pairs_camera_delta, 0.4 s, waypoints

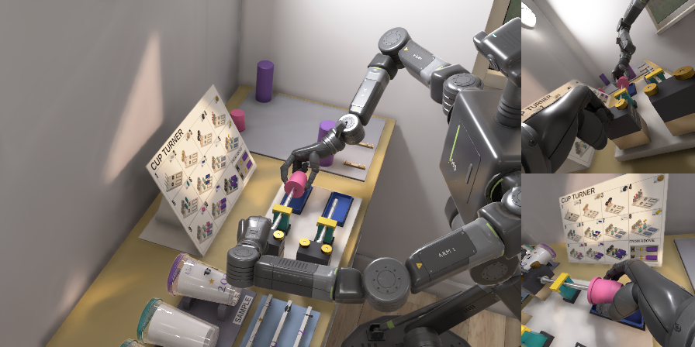R 102 27 1786, -29 94 -17, -94 -25 22, 42, tips 15 17 125, 24 75 126, 7 74 126, -10 43 56, -22 42 51. L 8 164 1562, 8 31 95, -16 94 -30, 0, tips 21 -44 80, 17 -51 125, 6 -43 75, -10 -40 67, -22 -39 60. Base. Camera 2029, 6 -77 -63

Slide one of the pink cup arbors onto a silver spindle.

R: position x=-5 y=+6 z=-8 grip=-14 thumb thumb_x=+5 thumb_y=+43 thumb_z=-16 index index_x=-3 index_y=-23 index_z=-6 middle middle_x=-1 middle_y=-22 middle_z=-8 ring ring_x=+0 ring_y=-1 ring_z=+0 little little_x=+1 little_y=-1 little_z=+1 | L: position x=+1 y=+13 z=+12 rotation rx=-1.3 ry=+0.1 rz=-0.4 thumb thumb_x=+0 thumb_y=+0 thumb_z=+0 index index_x=+0 index_y=+1 index_z=-1 middle middle_x=+0 middle_y=+0 middle_z=+1 ring ring_x=+0 ring_y=+0 ring_z=+1 little little_x=+0 little_y=+0 little_z=+1 | base forward=+0 left=+0 turn_left=+0.0
